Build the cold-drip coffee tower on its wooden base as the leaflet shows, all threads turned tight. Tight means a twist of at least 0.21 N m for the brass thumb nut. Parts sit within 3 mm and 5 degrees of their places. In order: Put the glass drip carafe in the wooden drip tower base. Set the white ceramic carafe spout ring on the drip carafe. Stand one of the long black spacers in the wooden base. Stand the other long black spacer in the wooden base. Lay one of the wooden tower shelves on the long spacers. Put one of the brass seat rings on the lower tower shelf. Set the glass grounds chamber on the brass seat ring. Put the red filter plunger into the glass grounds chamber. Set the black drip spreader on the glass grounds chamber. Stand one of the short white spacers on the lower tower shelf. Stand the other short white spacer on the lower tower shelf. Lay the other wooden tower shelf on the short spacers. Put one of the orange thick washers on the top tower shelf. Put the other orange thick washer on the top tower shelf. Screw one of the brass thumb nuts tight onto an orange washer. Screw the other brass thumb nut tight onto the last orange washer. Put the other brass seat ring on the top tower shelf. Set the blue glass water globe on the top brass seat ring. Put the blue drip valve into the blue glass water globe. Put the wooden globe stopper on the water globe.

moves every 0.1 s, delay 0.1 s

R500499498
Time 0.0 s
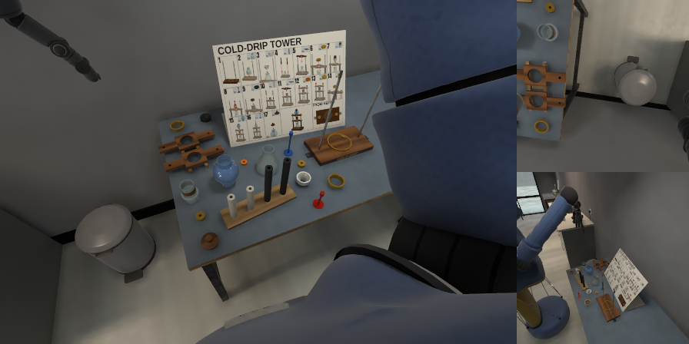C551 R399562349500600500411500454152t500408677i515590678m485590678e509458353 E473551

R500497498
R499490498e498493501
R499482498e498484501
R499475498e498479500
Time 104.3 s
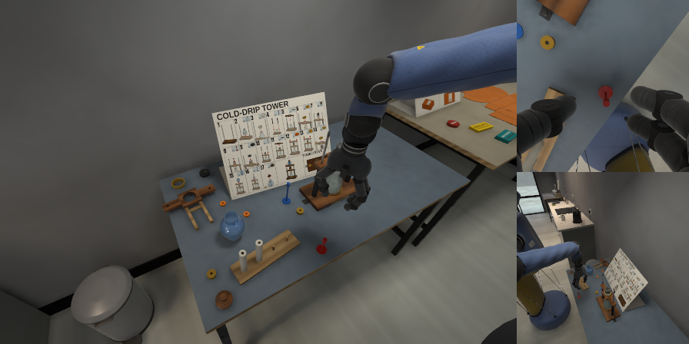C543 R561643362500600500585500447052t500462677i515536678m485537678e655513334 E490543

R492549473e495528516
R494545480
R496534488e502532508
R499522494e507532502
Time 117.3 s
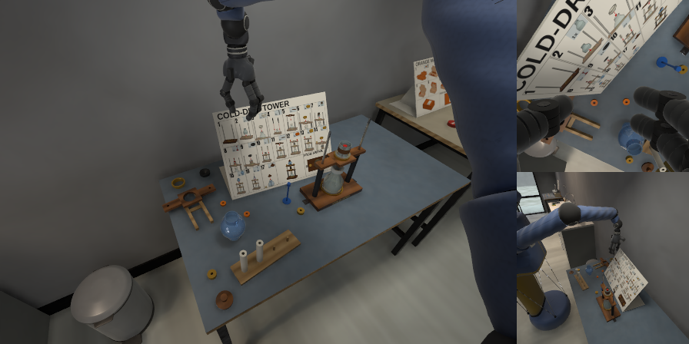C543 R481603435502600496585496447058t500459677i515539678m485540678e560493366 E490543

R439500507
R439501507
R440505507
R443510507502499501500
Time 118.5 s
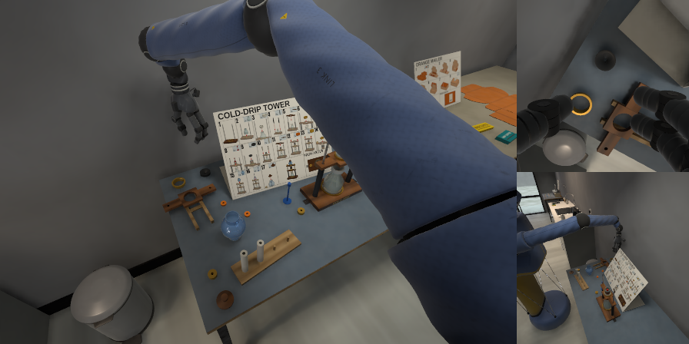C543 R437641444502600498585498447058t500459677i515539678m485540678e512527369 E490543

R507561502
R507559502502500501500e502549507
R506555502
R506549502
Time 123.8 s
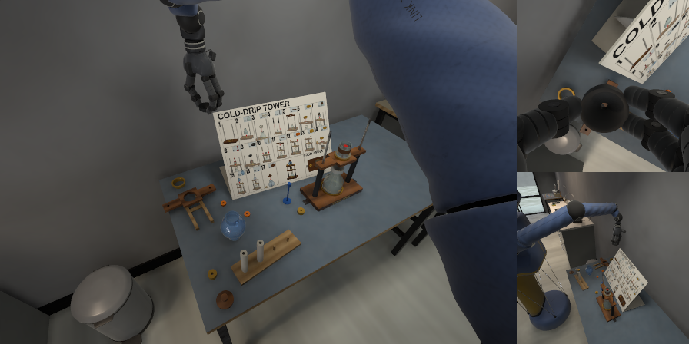C543 R462600439500600501585500447038t500469676i515529678m485530678e545495366 E490543

R563498488
R562499488e558494497
R562499488e556494494
R563499488e555496492
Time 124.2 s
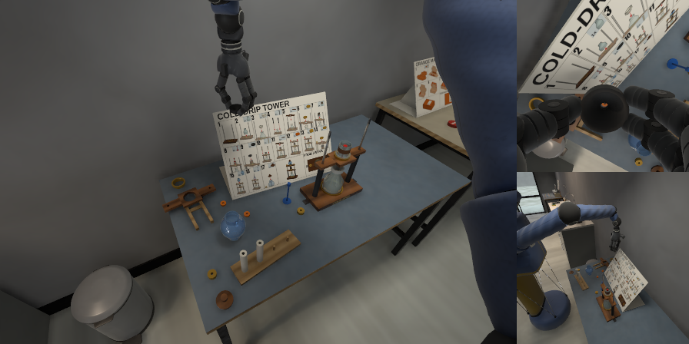C543 R490600435500600501585501447038t500469676i515529678m485530678e573491364 E490543

R563499489
R563500488
R562499488
R562499488e550501484
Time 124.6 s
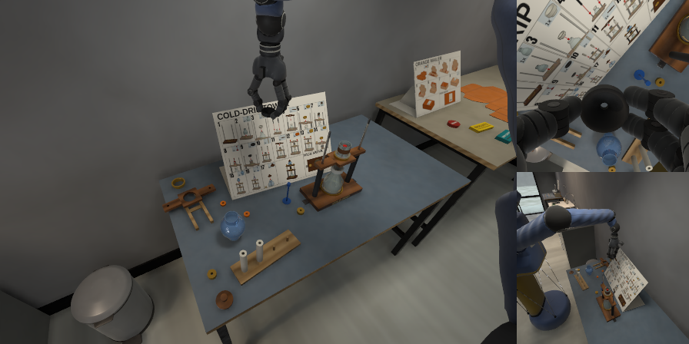C543 R518600430500600501585501447038t500469676i515529678m485530678e598490358 E490543

R562499488e548501482
R562498489e547502480
R563499489e546504479
R563500488e545506478
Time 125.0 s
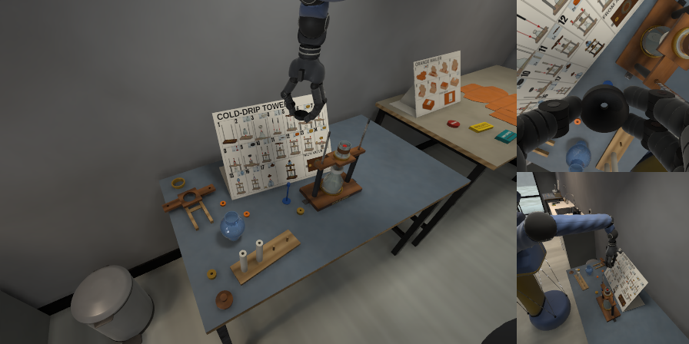C543 R545601426499600501585501447038t500469676i515529678m485530678e620490349 E490543

R562503488e543509478
R557508489e539512480
R549516490e534518485
R538525492e528525492
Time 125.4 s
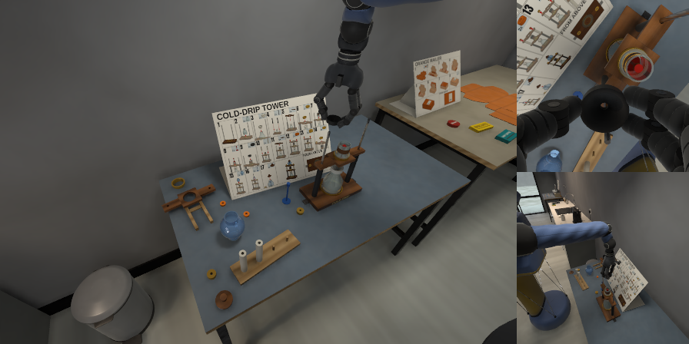C543 R570605422499600500585501447038t500469676i515529678m485530678e638495339 E490543

R527533495
R516532496
R507526497
R502515498
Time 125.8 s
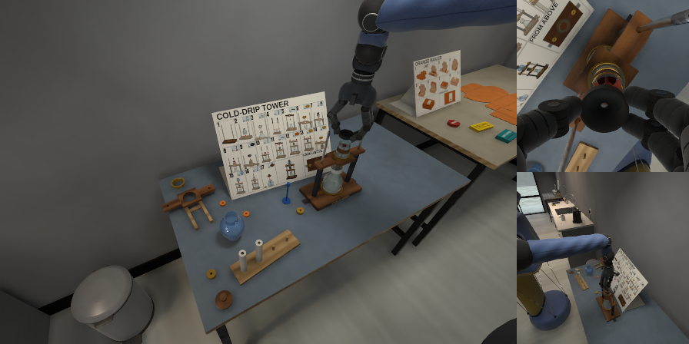C543 R579619421500600500585500447038t500469676i515529678m485530678e645503339 E490543

R500505498
hold
R499498499
hold
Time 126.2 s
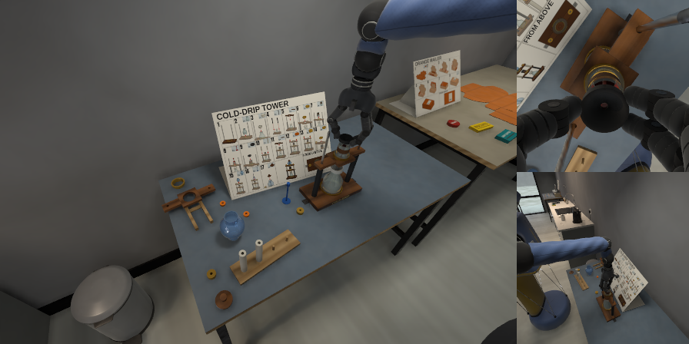C543 R579621420500600500585500447038t500469676i515529678m485530678e645504339 E490543

hold
hold
R498497499
hold
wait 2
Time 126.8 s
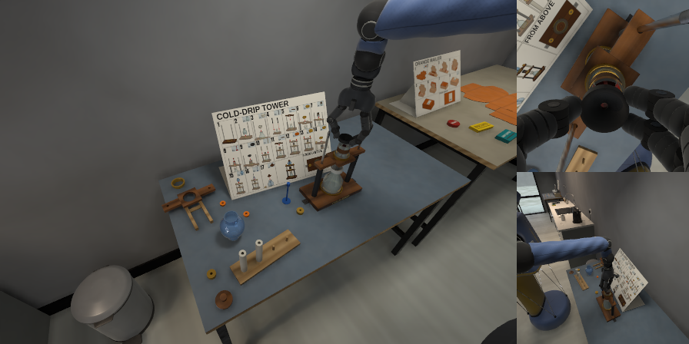C543 R579620421500600500585500447038t500469676i515529678m485530678e645504339 E490543

R500500500
R501502500
R501503500
R501503499499500501500
R500503499
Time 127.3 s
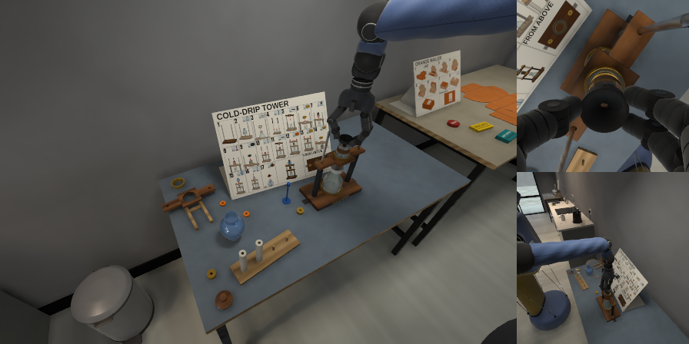C543 R580622421500600500585500447038t500469676i515529678m485530678e645505340 E490543

R500504499500500500500
R499504499
R499504498
R499502499
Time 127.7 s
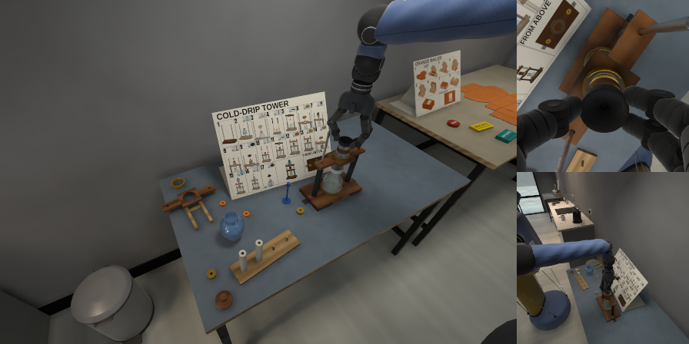C543 R580624421500600499585500447038t500469676i515529678m485530678e645507340 E490543

R499500499
hold
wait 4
R500499498
hold
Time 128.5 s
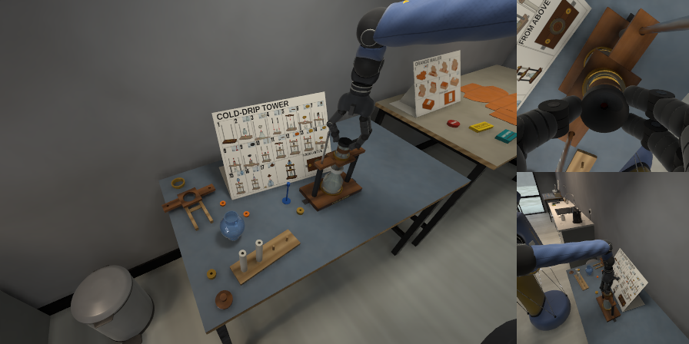C543 R580625421500600499585500447038t500469676i515529678m485530678e645507340 E490543

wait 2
Rt500505499i500496499m500496499
Rt500499500i500499500m500499500
Rt500498500i500502500m500502500
Rt500497500i500503500m500503500
Rt500497500i500504500m500504500
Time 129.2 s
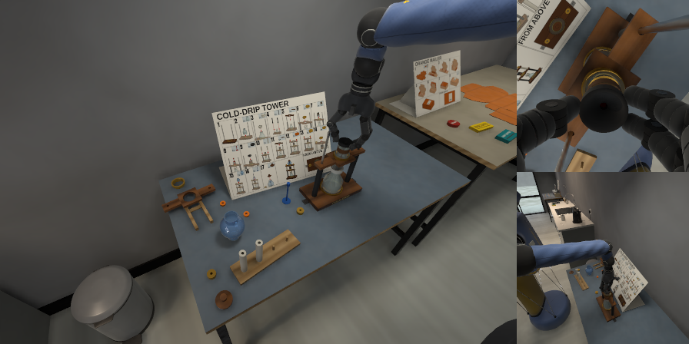C543 R580625421500600499585500447042t500466677i515531678m485531678e645507340 E490543

Rt500493500i500508500m500508500
hold
Rt500496500
hold
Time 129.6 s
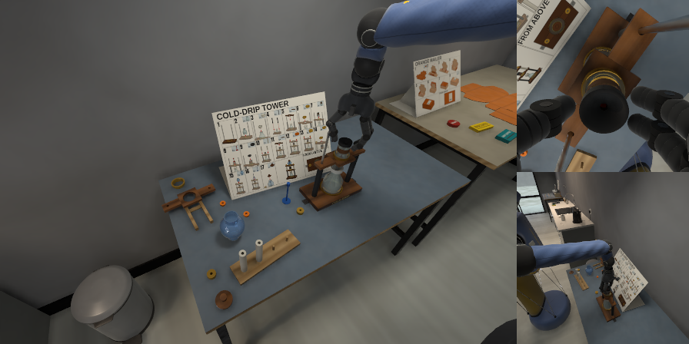C543 R580625421500600499585500447056t500460677i515538678m485539678e645507340 E490543

hold
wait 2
R499493499
R499485499e498493499
R498473498
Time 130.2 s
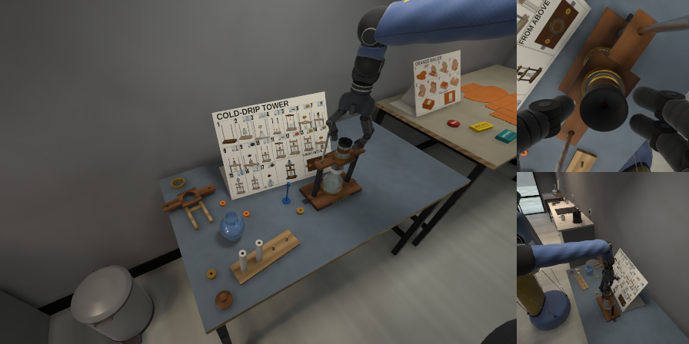C543 R580623421499600499585500447056t500460677i515538678m485539678e645505339 E490543

R496460495
R492455491
R487459487e496482493
R481468481
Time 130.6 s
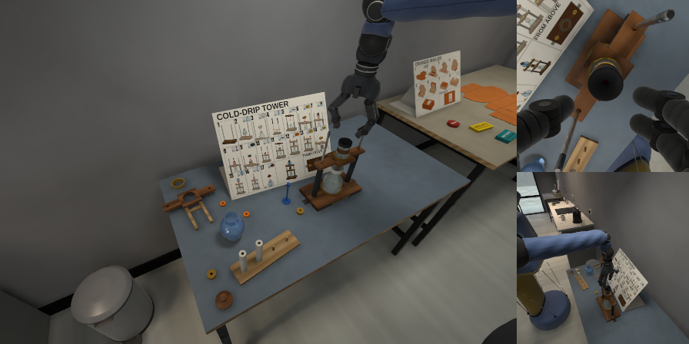C543 R577606418499600500585501447056t500460677i515539678m485539678e645498335 E490543

R475477475
R468489467
R461499461e497498501
R458509457e495500505
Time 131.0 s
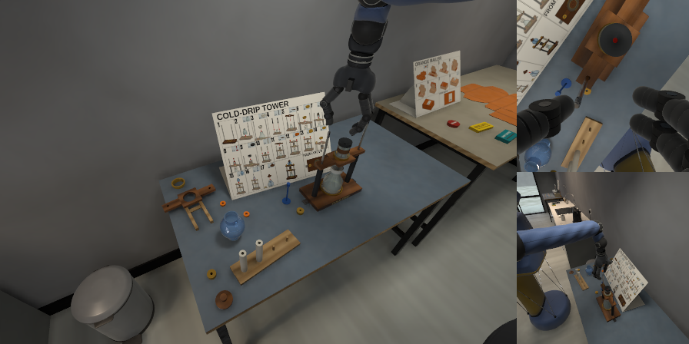C543 R564601405500600500585500447056t500460677i515539678m485539678e644494334 E490543

R457516456e493503508
R458522456e491506512
R458526457e488508515
R459528458
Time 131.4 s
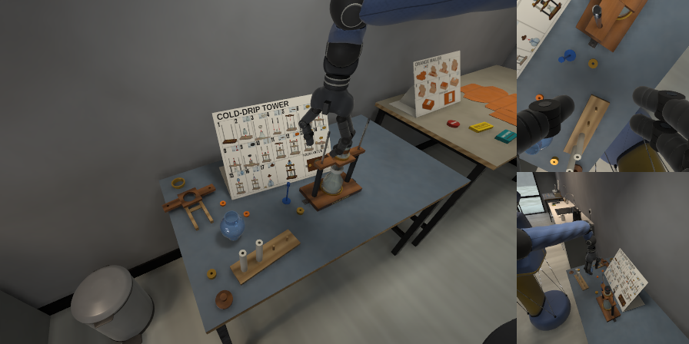C543 R546610386500600500585500447056t500460677i515539678m485539678e639494339 E490543

R460529458
R460530459500500501500
R460531459e472510524
R460532459e466511526
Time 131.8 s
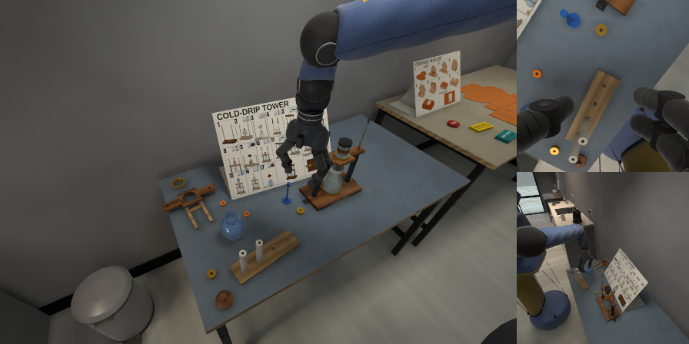C543 R530623369501600500585500447056t500460677i515539678m485539678e627497349 E490543

R461533459e464514527
R462535460
R463536461
R465537464
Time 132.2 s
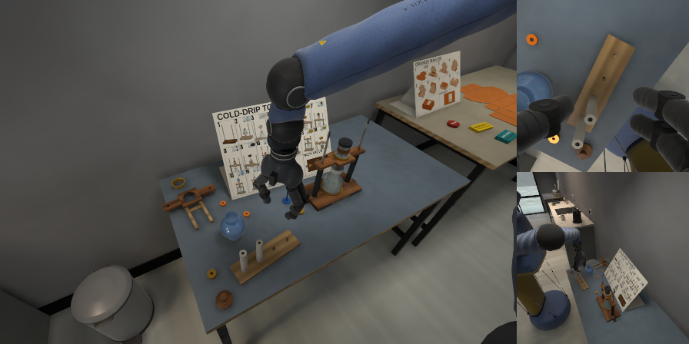C543 R514638352500600500585500447056t500460677i515539678m485539678e608504362 E490543

R470538468e457527525
R478533476e464524518
R487525486
R495515493
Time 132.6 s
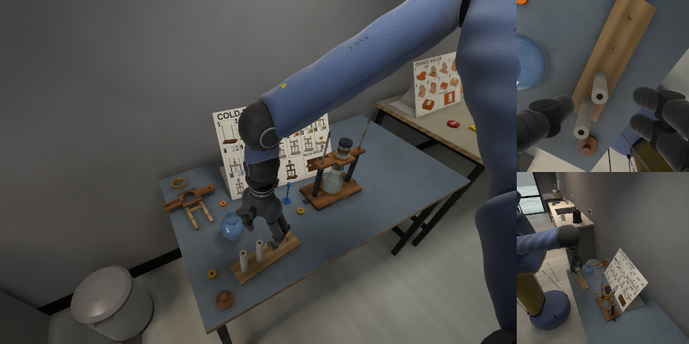C543 R505653342500600500585500447056t500460677i515539678m485539678e593513370 E490543

R499506497
R499500499
hold
hold
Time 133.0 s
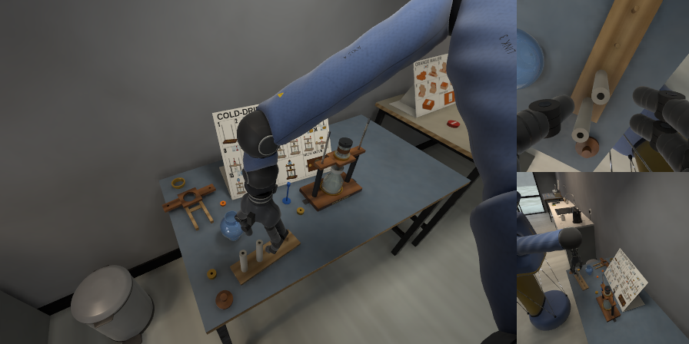C543 R504655341500600500585500447056t500460677i515539678m485539678e592515371 E490543

hold
R498505501501499499500t500504500i500496500m500496500
R497512504t500512500i500489500m500488500
R497517503t500512500i500488500m500488500
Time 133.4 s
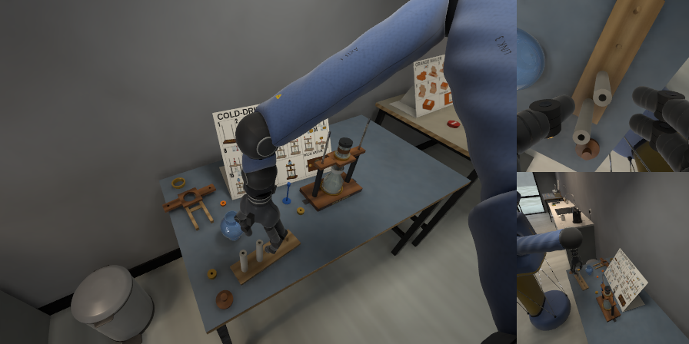C543 R503657342500600500585500447049t500464677i515535678m485536678e590517372 E490543

R498518502t500501500i500499500m500499500
R499516500t500504499i500497500m500496499
R499513499t500501500i500500501m500499500
R499506498t500506499i500495499m500495499
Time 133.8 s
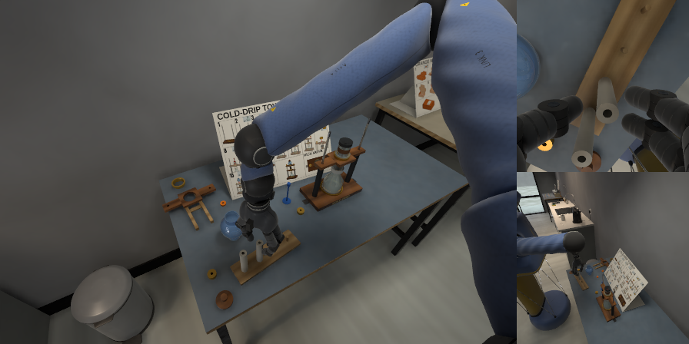C543 R503665343500600500585500447036t500471676i515529678m485529678e588523374 E490543

R499501498t500508498i500494499m500494499
Rt500501500i500497500m500498500
Rt500501500i500498500m500499500
Rt500501502i500498501m500498501
Rt500503501i500496500m500497501
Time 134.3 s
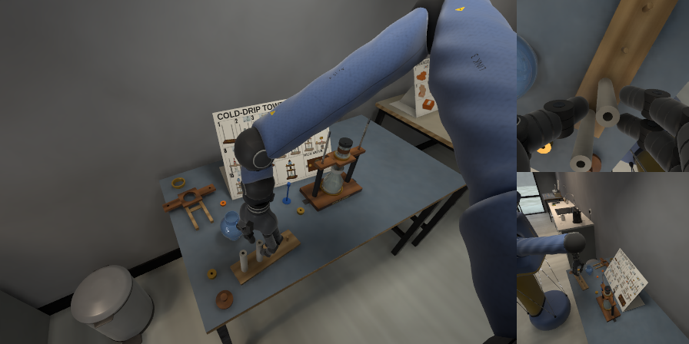C543 R503665343500600500585500447027t500475676i515525678m485525678e588524374 E490543

Rt500503501m500496501
Rt500505500i500495500m500495500
Rt500505500i500495500m500494500
Rt500505500m500494500
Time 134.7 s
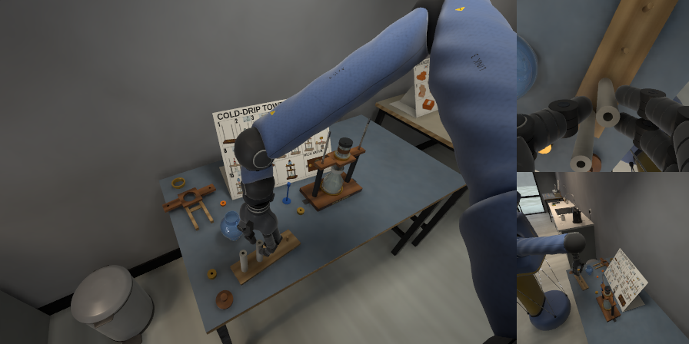C543 R503665343500600501585500447017t500480677i515520678m485520678e588524374 E490543

Rt500505500i500495500m500495500
Rt500505500i500495500m500494500
Rt500500499i500495500m500499499
Rt500503499i500499500m500497499
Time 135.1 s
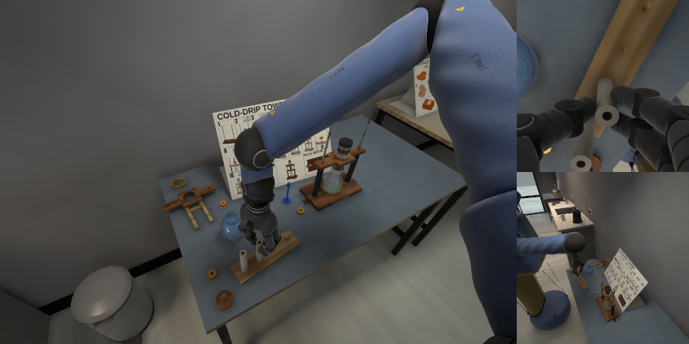C543 R503665343500600501585500447010t500483677i515516678m485516679e588524374 E490543

Rt500507497i500496498m500494497
Rt500512495i500494497m500491497
R500497499t500509496i500495497m500493497
R499489499i500495498e504491497
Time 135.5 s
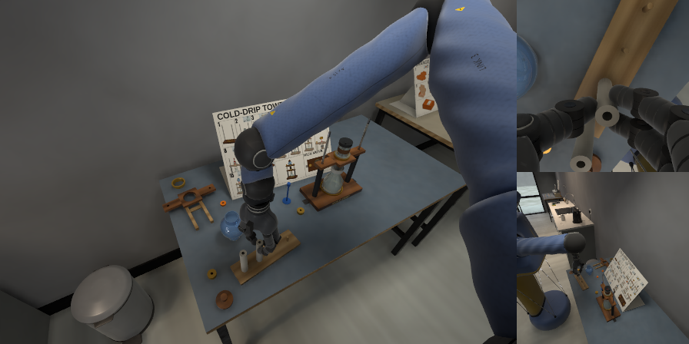C543 R503665343500600500585500447008t500485676i515515678m485516678e589524374 E490543

R499480500t500508497e506483495
R502475502m500493498
R507474506
R517473514
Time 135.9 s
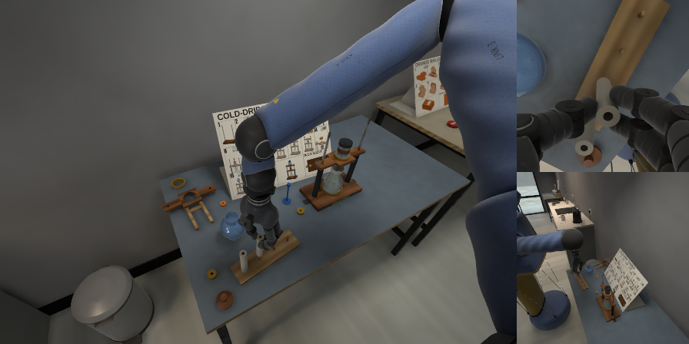C543 R505656344500600501585500447008t500485676i515515678m485516678e593516371 E490543

R526470523t500509497i500493498m500492497
R533467529t500508497i500494498e551480475
R536466532t500509497i500493498m500491497e551481472
R537467534t500511496i500492497e549484471
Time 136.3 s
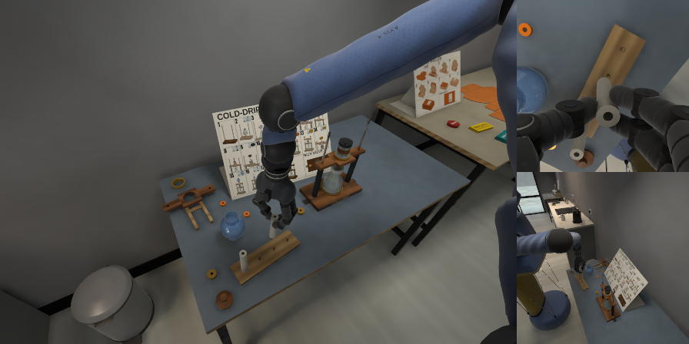C543 R518642357500600501585501447008t500485676i515515678m485516678e613507361 E490543

R537468535m500490497e545489472
R537468534e541490472
R538468534m500490496e536491473
R538468535e532492474
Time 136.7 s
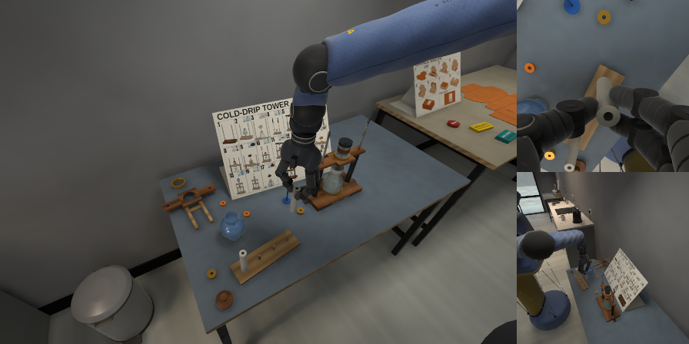C543 R535629372500600500585501447008t500485676i515515678m485516678e632502348 E490543

R538468535e528493476
R538469535500500499500e523494479
R538469534e520495481
R538469534e516495483
